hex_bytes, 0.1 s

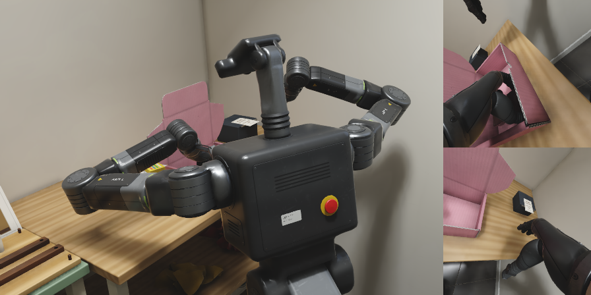R 139 557 1563, 0 100 0, -43 0 90, 96, tips 15 -12 123, 21 106 124, 4 106 125, -13 107 122, -28 104 102. L -91 678 1429, -10 99 7, -63 0 -78, 66, tips 14 -6 125, 23 -87 126, 7 -87 125, -10 -40 63, -22 -40 57. Base. Camera 701, -3 37 93, 100 8 0

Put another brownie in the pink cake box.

80080080080080080000080080080080080080080080080080080080080080080080080080080080080050E8008008008008008008008008008008008007FE80D80C800800800
